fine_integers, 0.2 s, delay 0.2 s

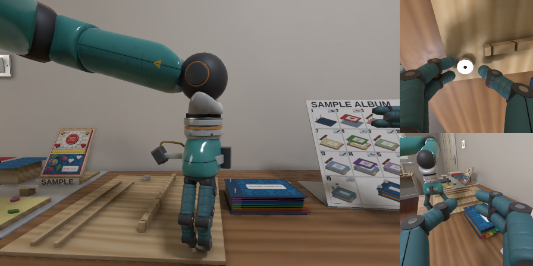R 631 -15 214, -21 98 0, 98 21 0, 26, tips 0 -22 145, 12 21 147, -12 21 146. L 419 222 37, 1 0 -100, 94 35 1, 33, tips 0 26 145, 12 -24 147, -12 -24 147. Base. Head 36 4. Camera 172 53 212, 81 58 -8, 58 -81 0
63137,-1456,21377,-10476,-13053,-10513,2572,0,-2197,14540,1152,2092,14663,-1151,2078,14639,41881,22178,3681,17927,25735,63,3327,0,2631,14530,1151,-2403,14658,-1152,-2408,14664,0,0,0,6198,770

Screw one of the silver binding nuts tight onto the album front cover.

63147,-1428,21379,-10473,-13053,-10514,2597,0,-2208,14538,1152,2057,14657,-1151,2092,14628,41911,22172,2341,17941,25715,92,3607,0,2733,14560,1152,-2528,14686,-1152,-2534,14685,19,17,0,6195,773
